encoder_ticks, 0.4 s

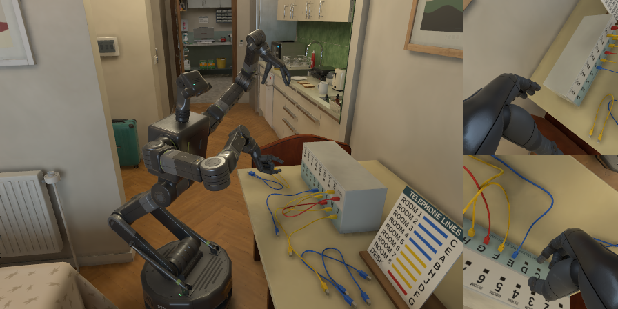R joints 103 19 -83 119 55 -86 -102, 507 36 961, 91 37 -18, -17 -6 -98, 13, tips 16 27 124, 15 67 125, 6 43 74, -10 40 65, -21 39 60. L joints 156 52 -83 87 101 -112 38, 399 295 1266, 0 0 -100, -100 0 0, 96, tips 15 12 123, 21 -106 124, 4 -106 125, -13 -107 122, -28 -104 102. Torso joints 179. Base. Camera 815 -1162 1557, -37 84 -40, 92 40 -2
3220,2267,1100,3402,2671,1070,884,13,16,27,124,15,67,125,6,43,74,-10,40,65,-21,39,60,3818,2642,1100,3043,3201,775,2482,96,15,12,123,21,-106,124,4,-106,125,-13,-107,122,-28,-104,102,179,0,0,2048

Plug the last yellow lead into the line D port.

3222,2263,1100,3400,2672,1068,885,13,16,27,124,15,67,125,6,43,74,-10,40,66,-21,39,60,3819,2645,1100,3044,3201,775,2481,96,15,12,123,21,-106,124,4,-106,125,-13,-107,122,-28,-104,102,179,-5,66,2106
